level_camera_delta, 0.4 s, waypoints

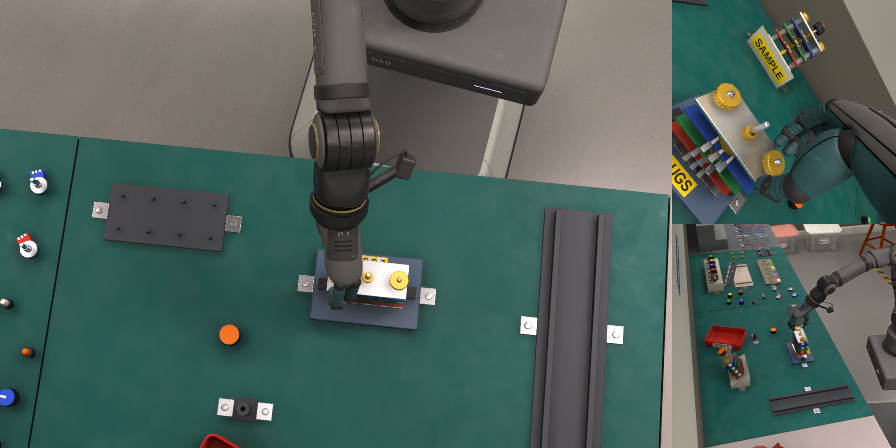R -7 1229 200, -12 99 -3, 4 -3 -100, 33, tips 12 16 105, 18 62 105, 4 62 105. Base. Camera 1344, -1 98 21, 100 1 0

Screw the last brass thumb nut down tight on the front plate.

R498503500499456500501t500499500i500499499m500500500 B500500500
